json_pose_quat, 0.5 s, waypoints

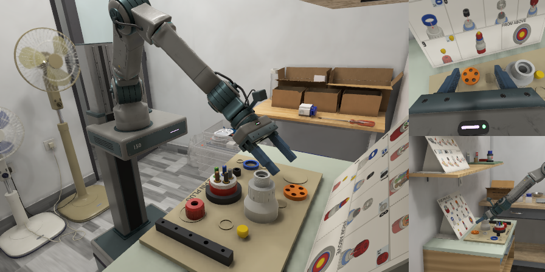R 763 -51 104, 80 -5 -60, -6 -100 0, 72. Camera 980 -553 394, -63 68 -38, 75 66 -6
{"arm": {"position": [0.763, -0.051, 0.104], "rotation": [0.015, 0.895, -0.026, 0.445], "gripper": 0.072}}

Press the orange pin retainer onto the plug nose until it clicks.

{"arm": {"position": [0.789, -0.029, 0.051], "rotation": [0.009, 0.894, -0.013, 0.449]}}
